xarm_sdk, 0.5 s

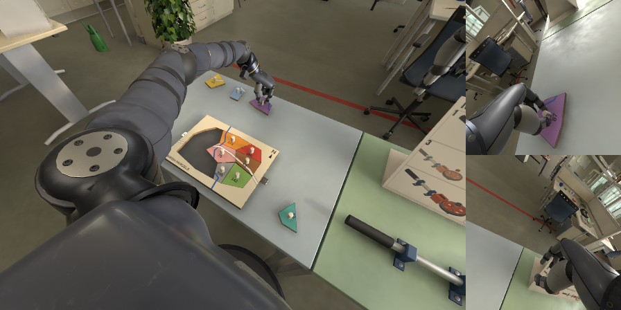R 611 13 331, 0 0 -100, 100 0 0, 12, tips 15 28 124, 16 66 126, 6 43 74, -10 40 66, -21 39 60. L 656 424 33, 0 0 -100, -64 76 0, 2, tips 15 -34 124, 16 -58 126, 6 -44 70, -10 -40 62, -21 -39 56. Base. Head 45 55. Camera 101 51 556, 40 41 -82, 71 -70 0
right.set_servo_cartesian([610.8, 13.0, 331.2, -179.9, 0.0, 90.0])
right.set_gripper_position(106)
right.move_thumb(15.1, 27.6, 124.1)
right.move_index(15.6, 65.5, 125.8)
right.move_middle(6.3, 43.5, 74.3)
right.move_ring(-9.9, 40.4, 65.8)
right.move_little(-21.3, 39.0, 59.6)
left.set_servo_cartesian([656.3, 424.3, 32.7, 180.0, 0.0, -139.8])
left.set_gripper_position(21)
left.move_thumb(15.0, -33.9, 124.4)
left.move_index(15.7, -58.4, 126.0)
left.move_middle(6.3, -44.0, 70.0)
left.move_ring(-9.6, -39.9, 62.1)
left.move_little(-20.9, -39.4, 56.1)
base.move(0.0, 0.0, 0.0)
head.move(45.2, 55.1)

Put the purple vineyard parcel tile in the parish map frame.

right.set_servo_cartesian([610.5, 12.8, 331.4, -179.9, 0.0, 90.0])
right.move_thumb(15.2, 27.2, 125.0)
right.move_index(15.5, 65.5, 125.8)
right.move_middle(6.3, 43.5, 74.4)
right.move_ring(-9.9, 40.5, 65.8)
right.move_little(-21.0, 39.0, 59.7)
left.set_servo_cartesian([623.4, 420.2, 76.6, 180.0, 0.0, -138.8])
left.set_gripper_position(0)
left.move_thumb(15.1, -40.1, 122.4)
left.move_index(16.7, -51.1, 123.9)
left.move_middle(6.3, -44.0, 67.0)
left.move_ring(-10.5, -41.6, 59.4)
left.move_little(-20.9, -40.4, 54.1)
